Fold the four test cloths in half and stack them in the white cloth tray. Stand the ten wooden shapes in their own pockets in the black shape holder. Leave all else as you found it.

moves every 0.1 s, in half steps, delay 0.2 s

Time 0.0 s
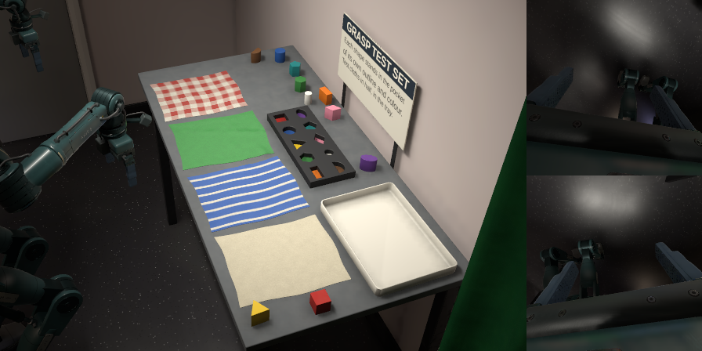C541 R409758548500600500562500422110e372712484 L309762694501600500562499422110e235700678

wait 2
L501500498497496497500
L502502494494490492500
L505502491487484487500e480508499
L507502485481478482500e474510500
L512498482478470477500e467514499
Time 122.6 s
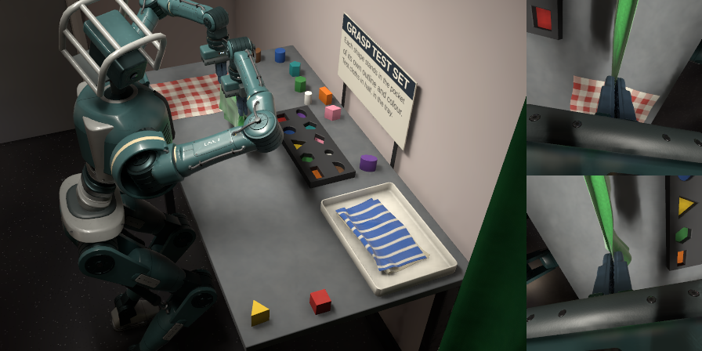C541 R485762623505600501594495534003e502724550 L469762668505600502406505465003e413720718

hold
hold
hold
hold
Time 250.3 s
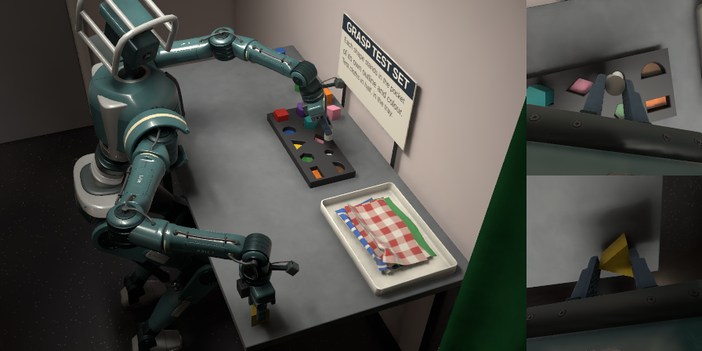C541 R500804477500600500542500409041e425746490 L554787630541591496491500400025e471738677

L500530500e502510501
L500518500
hold
hold
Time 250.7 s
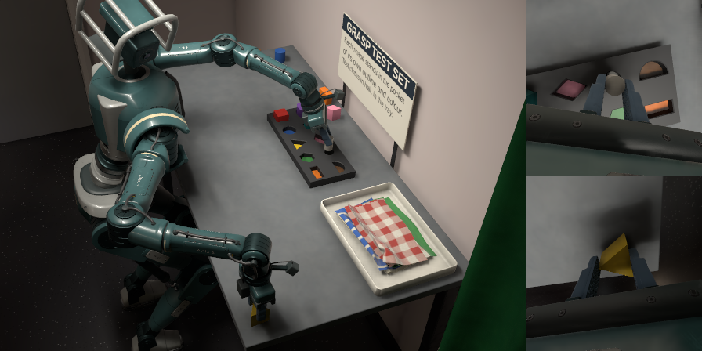C541 R500804477500600500542500409041e425746490 L554794630541591496491500400025e471740677

hold
L503500500
L506504499499500502500
L506506499
L506506499
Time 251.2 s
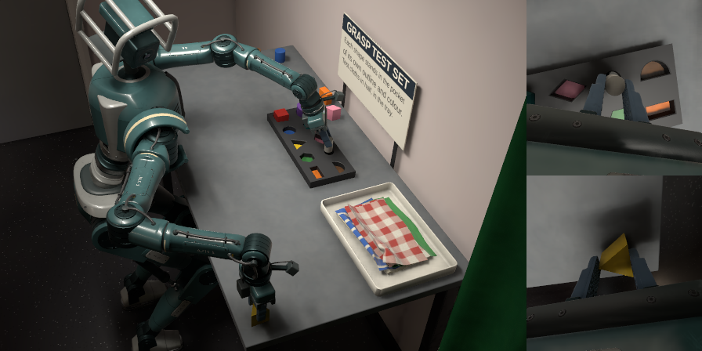C541 R500804477500600500542500409041e425746490 L555794630541591496491500400025e471741676

hold
hold
L500500500
hold
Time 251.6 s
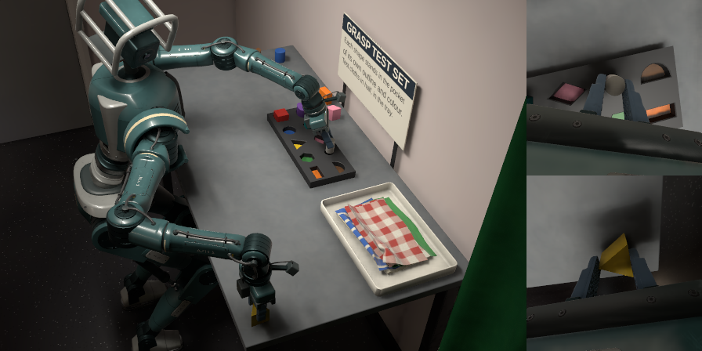C541 R500804477500600500542500409041e425746490 L555795630540591495491499400025e472742675

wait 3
L501502498
hold
L498504499
L500506500
L500508500
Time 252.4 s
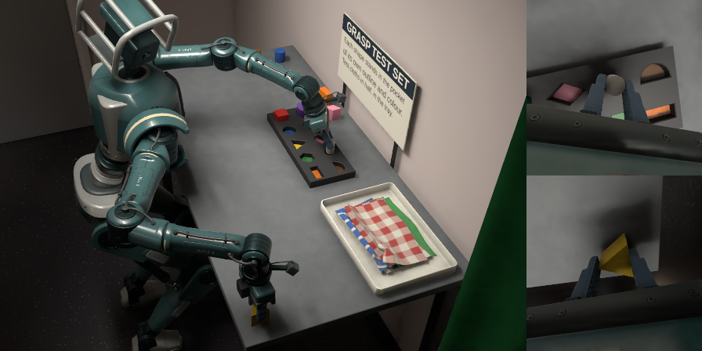C541 R500804477500600500542500409041e425746490 L556795629541591495491499400025e472742675

L500510500
L500512500
L500500500
hold
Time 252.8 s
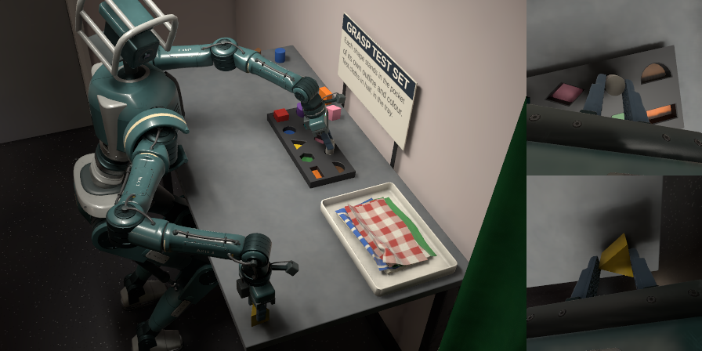C541 R500804477500600500542500409041e425746490 L555796629541591495491499400025e472742675

hold
hold
hold
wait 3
L499500502
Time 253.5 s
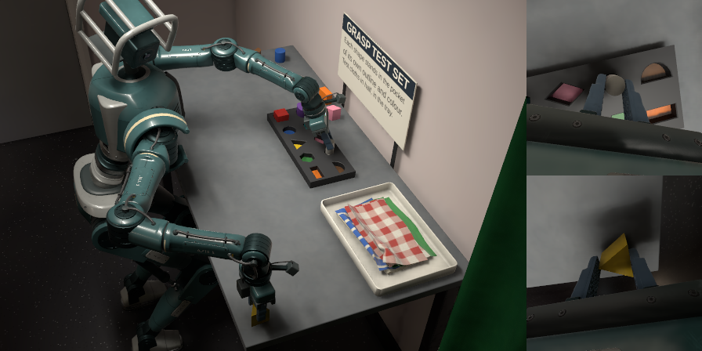C541 R500804477500600500542500409041e425746490 L555796629540591496491499400025e472742675

L499502502
hold
L500504500
L500506500
L500508500
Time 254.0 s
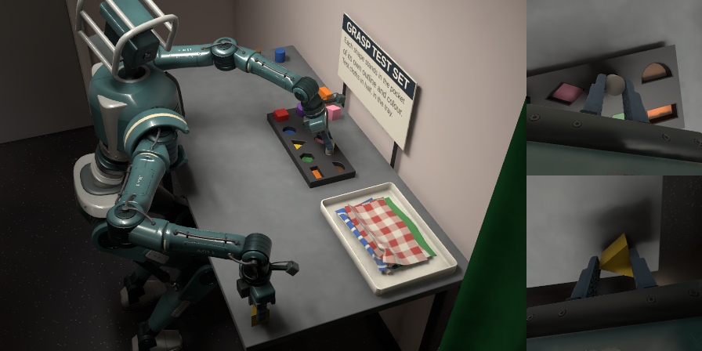C541 R500804477500600500542500409041e425746490 L555796630541591496491499400025e472742675

L500508500
L500510500
L500510500
L500510500
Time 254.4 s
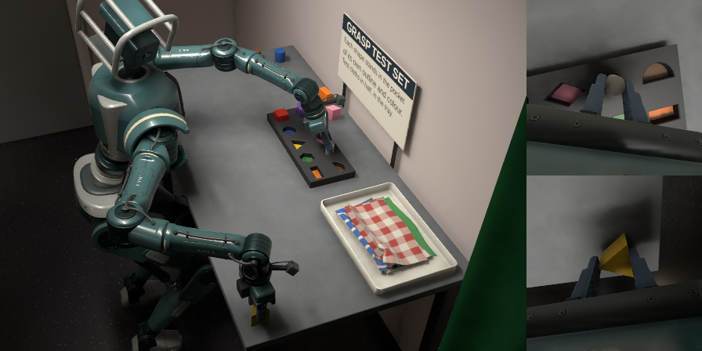C541 R500804477500600500542500409041e425746490 L555798630541591496491499400025e472743675

L500510500
L500510500
L500510500
hold
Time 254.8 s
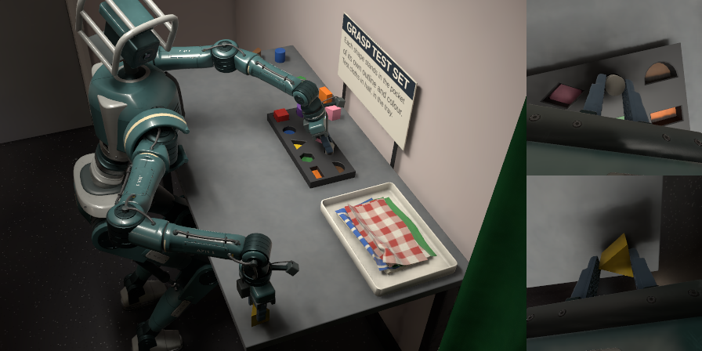C541 R500804477500600500542500409041e425746490 L555800630541591495491499400025e472744675

hold
L500500500
L500500500500500500500
hold
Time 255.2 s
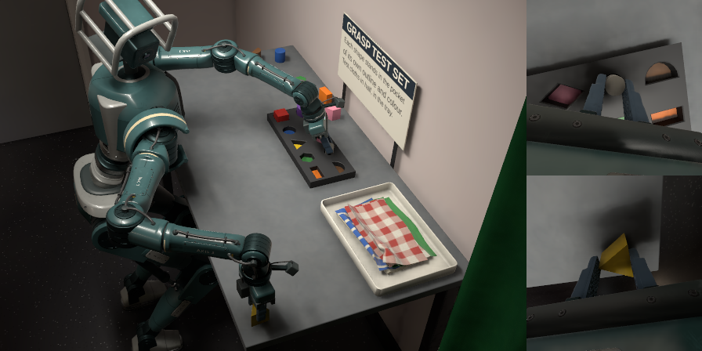C541 R500804477500600500542500409041e425746490 L555800630541591496491499400025e472744675

hold
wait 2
L500502500500500500513
hold
hold
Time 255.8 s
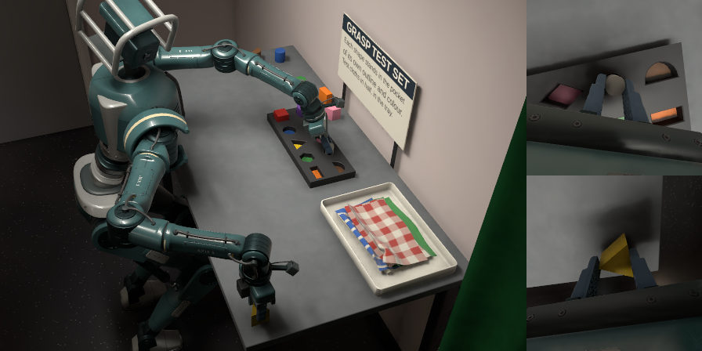C541 R500804477500600500542500409041e425746490 L555800629541591496491499400027e472744676

hold
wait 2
L500488500
L500474500
L502458501
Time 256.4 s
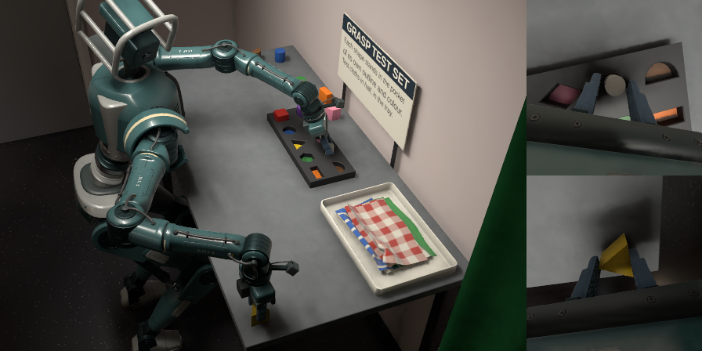C541 R500804477500600500542500409041e425746490 L555800629541591496491499400038e472744676

L502448504
L502446517500496500500
L503450534498490499504
L506470559500484497500
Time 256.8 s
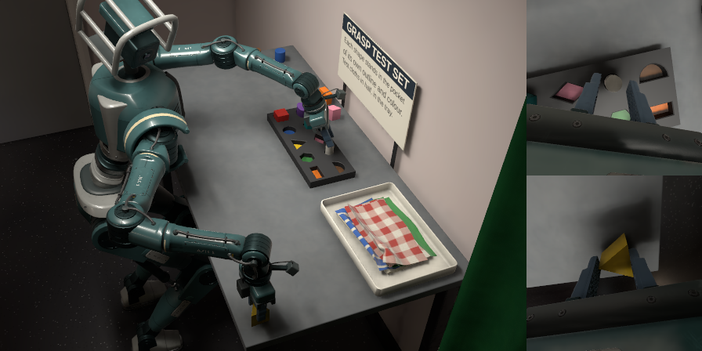C541 R500804477500600500542500409041e425746490 L555790631541591496492499400038e471740676

L508488582501478498503e491482549
L507502592501476498500
L509502593503476497503
L507506592503476497500
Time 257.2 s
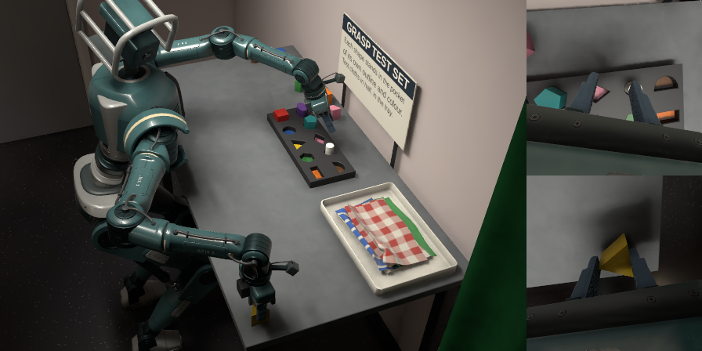C541 R500804477500600500542500409041e425746490 L557786646543590502506499400045e470736686

L508506594503474497503
L507506592500474497500
L507504592500476497500e492496535
L505504585501478498500
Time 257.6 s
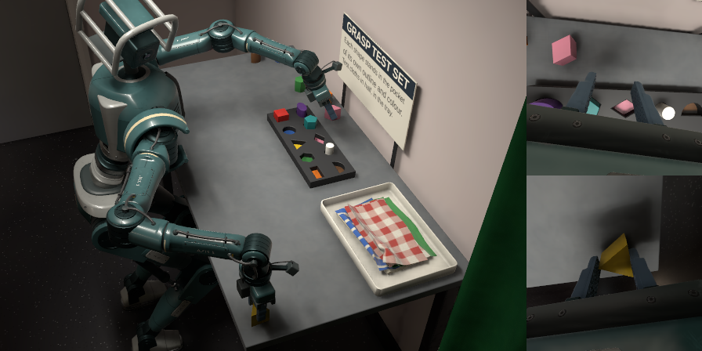C541 R500804477500600500542500409041e425746490 L558787665544589511524500403051e468736695

L506502575503480497503
L505504556501484498500
L504502537501490498500
L500500518
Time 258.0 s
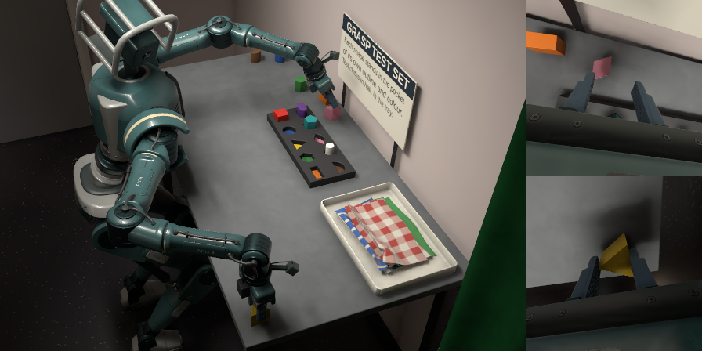C541 R500804477500600500542500409041e425746490 L560787680543588517537500407054e467736700

L499500507500498500500
hold
hold
hold
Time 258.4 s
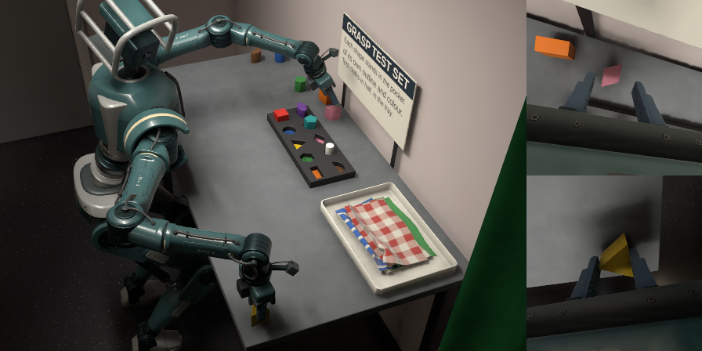C541 R500804477500600500542500409041e425746490 L560787683543588518540500408054e466736701

hold
L504512501
L507524504500500500496
L508538506
L509542508501500498496
L511544506
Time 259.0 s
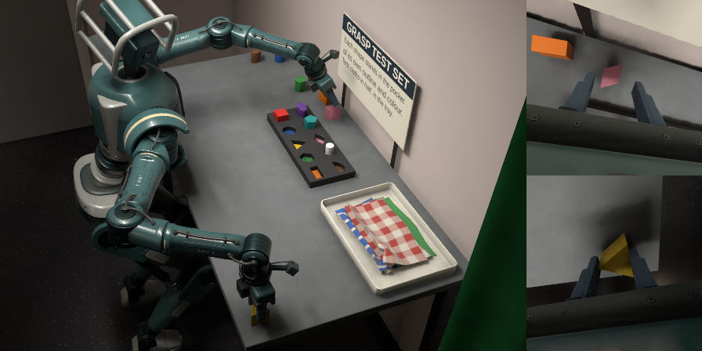C541 R500804477500600500542500409041e425746490 L561790683543588518540500408050e467739700

L509538505
L506532505
L506526502
L504514501
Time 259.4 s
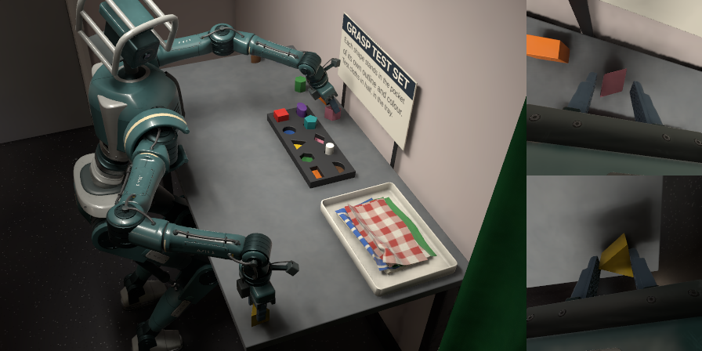C541 R500804477500600500542500409041e425746490 L563799685544588519540500408049e468744699

L500506500
hold
hold
L500498500500500500460
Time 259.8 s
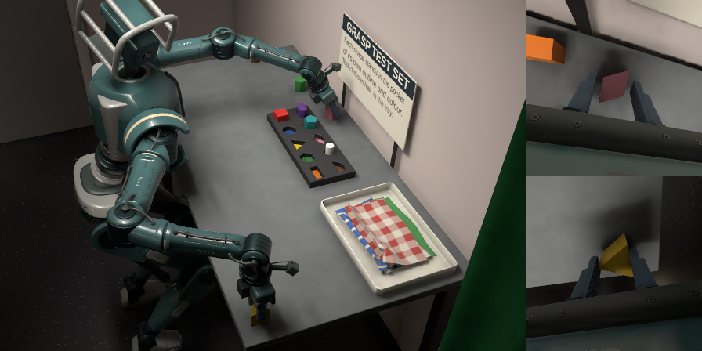C541 R500804477500600500542500409041e425746490 L563802685544588519540500408049e468746699

L500498500502500501460
L500500500500500500460
L501500498500500500461
hold
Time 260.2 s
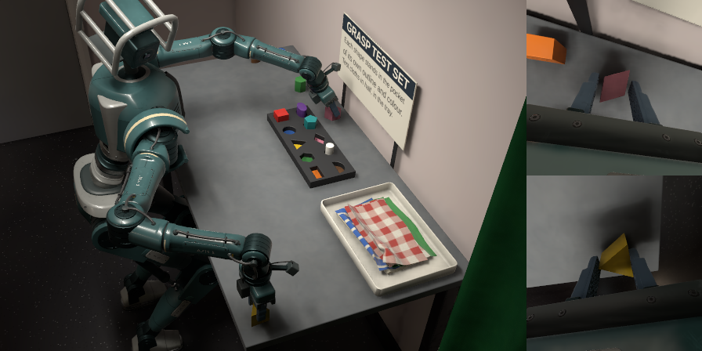C541 R500804477500600500542500409041e425746490 L563801685543588519539500408034e468745698

L500500500
hold
hold
L500490500e500486497
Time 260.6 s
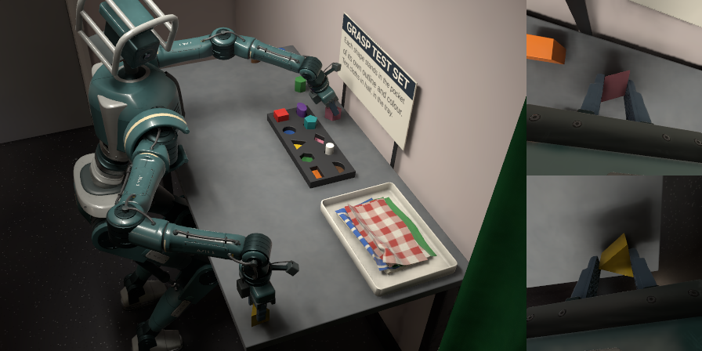C541 R500804477500600500542500409041e425746490 L563802685544588519540500408029e468745698

L500476500
L501460498
L500450500
L500442497500502500500
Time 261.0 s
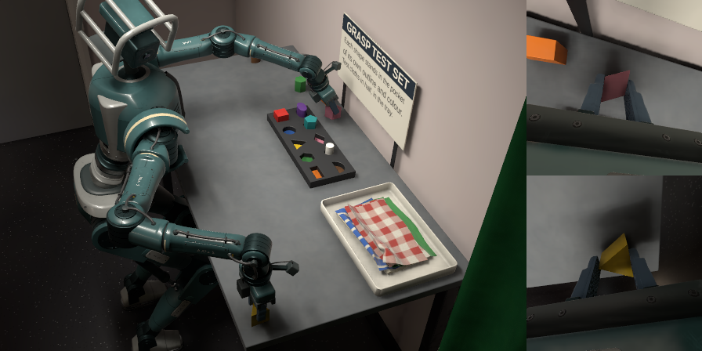C541 R500804477500600500542500409041e425746490 L563798685544588519539500408029e468742698

L498440493500506500500
L494452479500518500500
L490464465500530500500
L486482454500536500500
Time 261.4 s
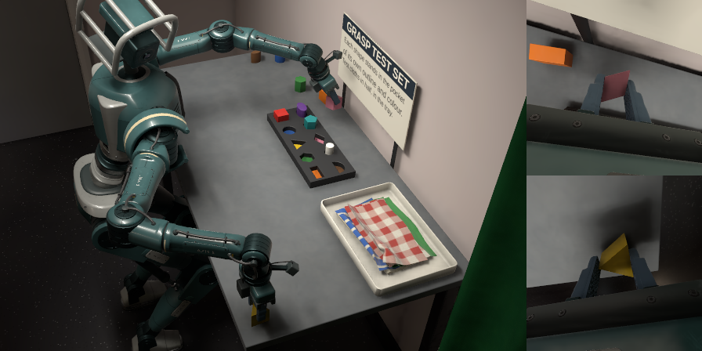C541 R500804477500600500542500409041e425746490 L563787684544588518537500407029e467737699

L486492454497536500500
L484498453497538500500e493496518
L484500456500538500500e493496515
L484500453500538500500e497502510
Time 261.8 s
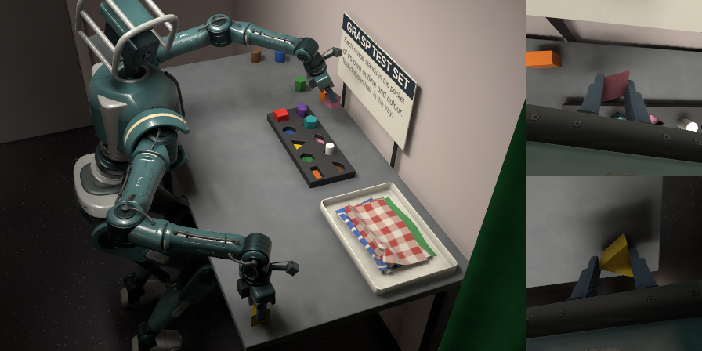C541 R500804477500600500542500409041e425746490 L560783676547588507515500401029e466736702

L484500453498538499500e500506510
L483500455498538499500e497504510
L483500455500536500500
L483500455500536500500
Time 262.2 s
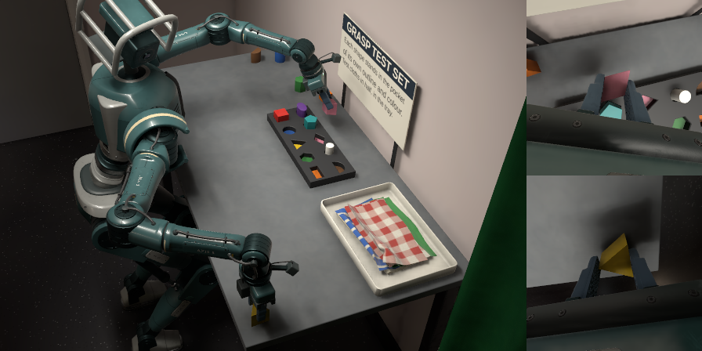C541 R500804477500600500542500409041e425746490 L557783665547588493485500401029e464736705

L483500455500538500500
L483500455497538500500
L481502454497538500500
L482514456500536500500
